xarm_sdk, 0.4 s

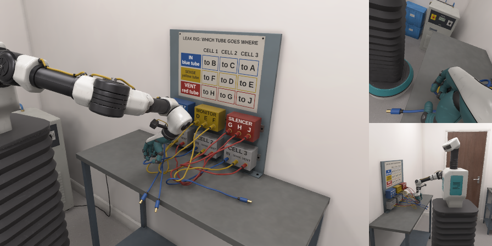R 262 -494 104, -31 5 -95, 39 92 -8, 11, tips 17 29 107, 17 66 108, 7 44 74, -10 40 66, -21 39 59. Base. Camera -557 -994 636, 86 37 -36, 40 -91 1
arm.set_servo_cartesian([261.9, -494.2, 104.4, -175.1, -17.4, 155.6])
arm.set_gripper_position(96)
arm.move_thumb(17.4, 28.8, 106.6)
arm.move_index(17.4, 65.5, 107.7)
arm.move_middle(6.6, 43.8, 74.2)
arm.move_ring(-10.0, 40.0, 65.7)
arm.move_little(-21.4, 38.9, 59.3)
base.move(0.0, 0.0, 0.0)

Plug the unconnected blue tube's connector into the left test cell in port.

arm.set_servo_cartesian([222.7, -498.5, 64.4, -178.7, -10.9, 172.9])
arm.set_gripper_position(98)
arm.move_thumb(17.3, 28.4, 106.8)
arm.move_index(17.3, 65.3, 107.6)
arm.move_middle(6.6, 43.8, 74.4)
arm.move_ring(-10.0, 40.4, 65.5)
arm.move_little(-20.9, 39.1, 59.1)
base.move(0.1, 0.0, 0.0)
